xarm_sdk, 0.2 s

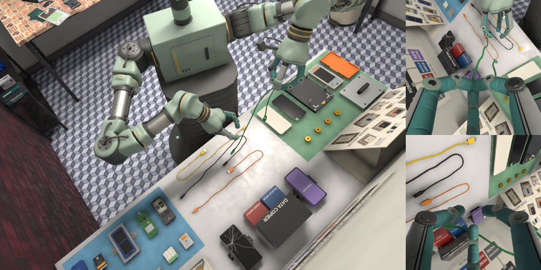R 393 49 964, 25 59 -77, 30 71 64, 33, tips 0 -24 146, 21 12 146, -21 12 146. L 428 184 1200, 30 -38 -87, -94 -25 -21, 0, tips 0 7 133, 7 -4 134, -7 -4 134. Base. Camera 871 -105 1873, -49 4 -87, 30 95 -12
right.set_servo_cartesian([392.6, 49.1, 963.5, 140.1, -0.1, 157.3])
right.set_gripper_position(196)
right.move_thumb(0.0, -24.2, 146.4)
right.move_index(21.2, 12.3, 146.2)
right.move_middle(-21.2, 12.3, 146.2)
left.set_servo_cartesian([427.6, 183.8, 1200.0, -166.3, -25.9, -81.2])
left.set_gripper_position(0)
left.move_thumb(0.0, 6.5, 133.2)
left.move_index(7.3, -4.3, 133.6)
left.move_middle(-6.9, -4.2, 133.7)
base.move(0.0, 0.0, 0.0)

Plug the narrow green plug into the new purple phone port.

right.set_servo_cartesian([392.6, 49.2, 963.5, 140.2, -0.1, 157.3])
right.set_gripper_position(200)
right.move_thumb(0.0, -24.0, 146.0)
right.move_index(21.4, 12.5, 146.3)
right.move_middle(-21.4, 12.5, 146.3)
left.set_servo_cartesian([426.0, 183.5, 1202.9, -165.7, -26.5, -81.9])
left.move_thumb(0.0, -3.9, 125.5)
left.move_index(-7.7, 4.7, 120.5)
left.move_middle(7.6, 4.3, 121.3)
